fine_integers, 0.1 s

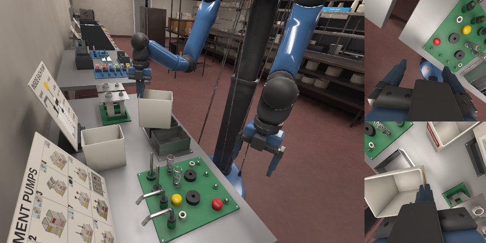R 536 -271 241, 12 9 -99, 63 -78 1, 3. L 601 279 221, 0 0 -100, 0 -100 0, 94. Base. Camera 1070 318 589, -72 -46 -52, -59 81 9
53577,-27136,24066,-29153,-10339,-2193,253,60100,27937,22100,-31408,-1,17,9400,0,0,0

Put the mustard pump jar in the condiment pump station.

54205,-21886,24330,-27989,-12609,-2104,0,60057,27962,22113,-31416,-1,5,9400,7,4,1
